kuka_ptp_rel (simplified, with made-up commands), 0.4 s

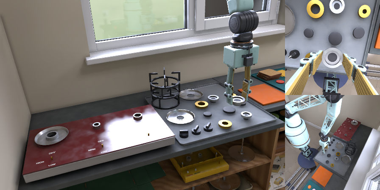R joints 87 58 143 3 -21 1, 49 -447 874, -2 0 -100, -100 1 2, 66. Torso joints 333. Base. Camera 749 416 1409, -25 -87 -43, -95 31 -7

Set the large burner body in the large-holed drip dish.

PTP_REL {A1 -11.22, A2 -1.30, A3 -2.94, A4 -0.02, A5 4.25, A6 11.24}
GRIP(60.6)
